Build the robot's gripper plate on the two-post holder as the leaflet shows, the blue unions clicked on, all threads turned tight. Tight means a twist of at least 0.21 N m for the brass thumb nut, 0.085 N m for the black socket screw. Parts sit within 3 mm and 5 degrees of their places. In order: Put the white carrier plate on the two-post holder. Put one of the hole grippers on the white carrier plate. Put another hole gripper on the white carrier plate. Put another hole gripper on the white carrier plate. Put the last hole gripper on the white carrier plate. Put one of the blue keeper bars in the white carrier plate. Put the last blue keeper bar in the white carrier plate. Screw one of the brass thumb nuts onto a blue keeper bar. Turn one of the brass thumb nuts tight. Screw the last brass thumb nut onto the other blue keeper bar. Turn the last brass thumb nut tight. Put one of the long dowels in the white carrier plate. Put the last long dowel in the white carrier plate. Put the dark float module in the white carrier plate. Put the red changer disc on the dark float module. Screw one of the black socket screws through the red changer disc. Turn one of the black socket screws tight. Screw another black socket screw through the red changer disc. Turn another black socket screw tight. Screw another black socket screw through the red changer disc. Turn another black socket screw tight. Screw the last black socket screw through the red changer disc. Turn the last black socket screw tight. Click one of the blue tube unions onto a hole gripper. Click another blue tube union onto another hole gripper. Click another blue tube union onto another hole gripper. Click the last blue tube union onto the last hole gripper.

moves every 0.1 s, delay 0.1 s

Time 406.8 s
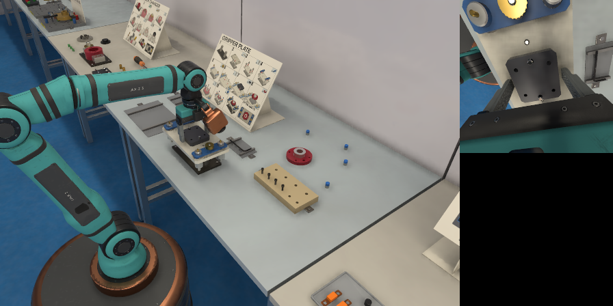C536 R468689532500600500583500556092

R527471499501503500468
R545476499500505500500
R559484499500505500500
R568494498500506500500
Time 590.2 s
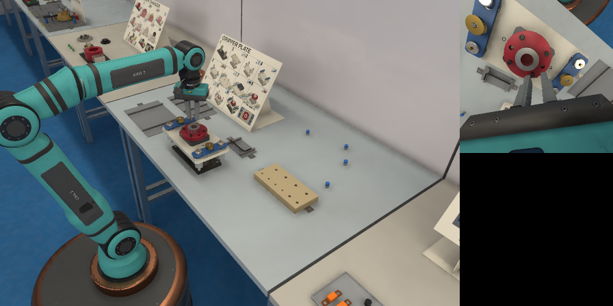C536 R467677542500600500400500502018

R504510503501454500500
R502511502501468500500
R500509500500482500500
hold
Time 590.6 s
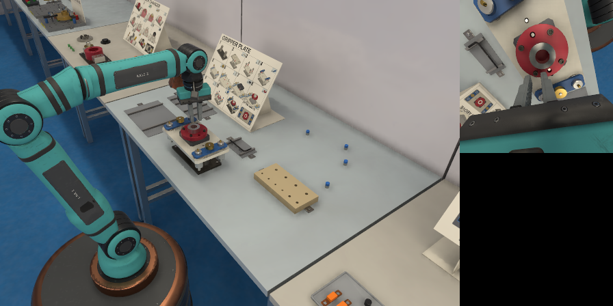C536 R469680543500600500407500463018

hold
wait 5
R500500499
hold
hold
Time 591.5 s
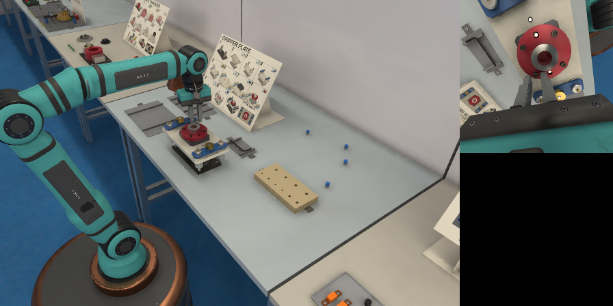C536 R469681542500600500409500458018

hold
hold
R499502500
R499505500
R499506500
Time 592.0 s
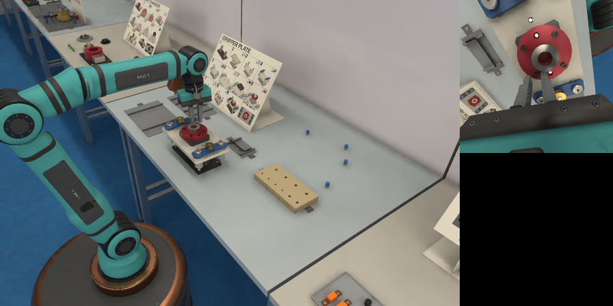C536 R469682542500600500409500458018

hold
hold
hold
R499499499500500500490
